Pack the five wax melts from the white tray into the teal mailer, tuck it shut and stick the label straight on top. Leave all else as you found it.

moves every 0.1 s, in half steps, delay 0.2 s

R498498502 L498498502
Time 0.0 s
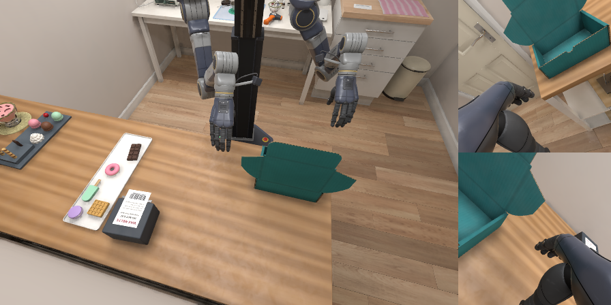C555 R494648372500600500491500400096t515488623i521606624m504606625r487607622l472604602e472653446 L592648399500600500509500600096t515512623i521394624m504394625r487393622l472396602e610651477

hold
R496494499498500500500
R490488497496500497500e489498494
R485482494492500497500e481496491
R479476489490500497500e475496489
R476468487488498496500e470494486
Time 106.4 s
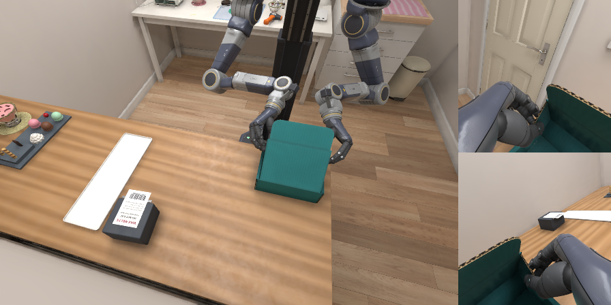C555 R525650360515550415407478470002t517537625i521556627m504552624r488551621l473549610e478647450 L574649347445551433434523572002t515462624i520443626m504449626r488452621l473450609e650653436

R505542512489490509500e488504523 L499542514486512499500t498494498m500500499
R505528506e496502511 L496528508t499493498m500502499
hold
L494508502502502499500
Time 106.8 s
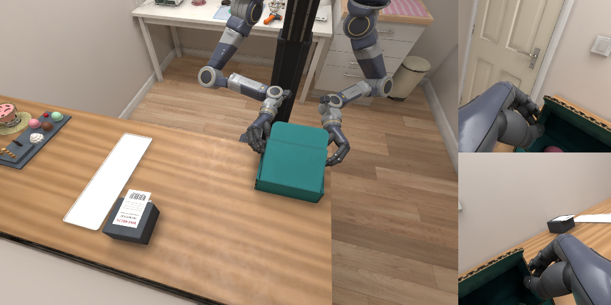C555 R525656362519543412411469466004t516535625i521556627m504552624r488551621l473549610e474648456 L575656349440543433440531573003t515464624i520443626m504450625r487451621l473450609e655652444

hold
hold
hold
hold
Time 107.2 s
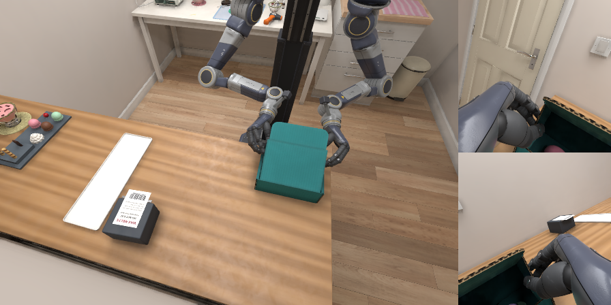C555 R526656362519543412411469466004t517535625i521556627m504552624r488551621l473549610e474648456 L575656349440543432439531573003t515465624i520443626m504450625r487451621l473450609e654652444

R503498497506500498500t498508497i499490496 L493498501506500498500t499493498i500508498
R505490496509504495500t499503499i500496499 L489490499510496500500t499497499i500503499m500500499
R506484495509506495500t500499500i500501500 L487484497511494501500t500501500i500499500m500499500r500499500
R506484495511506494500t500497500i500502500m500502500r500502500l500502500 L489484499513494500500t500502500i500498500m500498500r500497500l500498500
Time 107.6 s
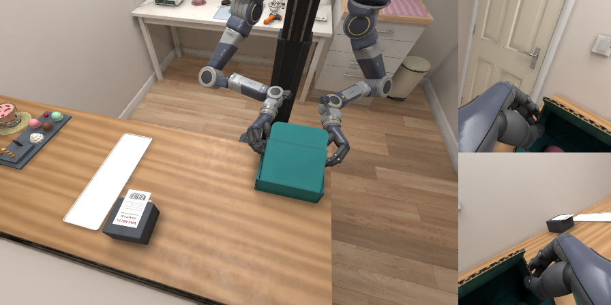C555 R525655361518545412410472468004t516535625i521557627m504552624r488551621l473549610e476649455 L575654349442545432437528573003t515465624i520443626m504450625r487452621l473450609e653653443

R505484493512506495500t500496500i500504500m500504500r500504500l500504500 L490484498512494498500t500504500i500498499m500497500r500496500l500496500
R505484496512504495500t500495500i500506500m500505500r500505500l500505500 L493484501512494498500t500505500i500497499m500496500r500495500l499495500
R509490511516504495500t500491500i500513499m500511501r500511500l499517501 L499492514516496497500t500510500i500492499m500489500r500483501l500485500
R512498527521504494500t499485499i500519496m500513500r500520500l500524500 L503498529522496495500i500490499m500481501r500486500l500483500
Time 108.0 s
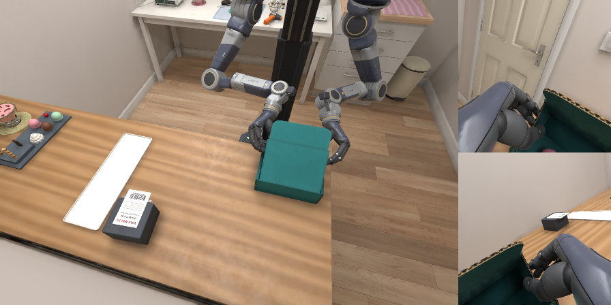C555 R526651360515550415407478471011t516532625i521559628m504555624r488554621l473552610e479648451 L573651348445550433433522571011t515468624i520438626m504446625r487448621l473447609e647655439

R513502538525502493500t499480500i499527493m500523501r500524500l500525500 L508500538525496493500i500491499m501483500l500486500
R509500539525502493500t499476500i500526497m500525501r500526501l500525498e508500491 L514500540525498493500t500502500i501497500m500492500r500494500l500492500
R497498534525496493500t500476500i500523500m500528501r500527500l499521497e496496498 L533492530518504488500i501501500m500500499
R483496527526488491500t500481499i500515502m500522500r500518500l501517495e482498512 L552482517507508484500i500503500m500502500
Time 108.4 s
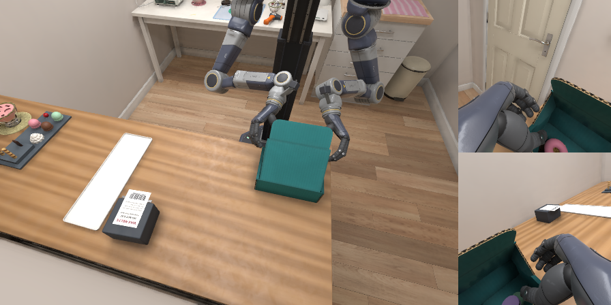C555 R528651368516563424405489470057t515511625i521587623m504578626r488580622l472581610e482649450 L575651355449563442432512572033t515476624i521428625m504428625r487433621l472430609e646656438

R468494521524482491500m500515499r500513499l501510496e467498529 L562466506496514480500i500502500
R459492516521476491500r500507500l501507497e458496540 L560454500489520478500
R453492512522472489500e453492541 L535442502488524476500m500501500
R452492511521472488500m500501500l499504498e455488537 L508434506485524476500
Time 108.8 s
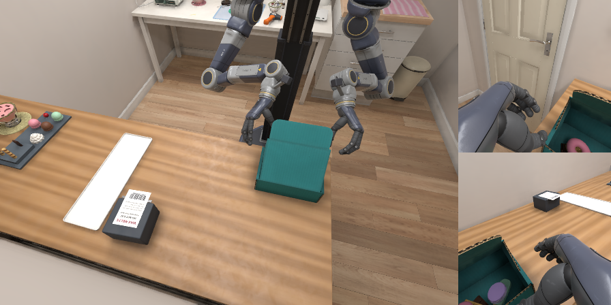C555 R523651372530574440410501457095t515492624i521602625m504601625r488601622l473597606e476649455 L588644357453570446442521579031t515476624i521430625m504430625r487431622l472429610e659648440

R452492511520472489500 L495430509485522476500
R455494508518472490500 L495428509485522476500e531446462
R465498498512470490500 L495428509484522477500e535438464
R473504486505468491500 L493430511484522477500
